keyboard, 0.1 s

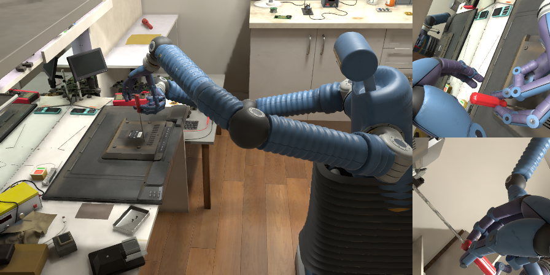R -279 733 1439, -61 -15 -78, 79 1 -62, 15, tips 16 27 144, 23 57 142, 6 57 142, -9 36 58. L -261 695 1421, -7 99 -16, 86 -2 -50, 116, tips 15 27 139, 24 -111 142, 6 -111 142, -9 -31 71. Camera 952, -1 52 85, 100 3 0

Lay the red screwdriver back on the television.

R> a1 f1 x15 L> d2 r16 s3
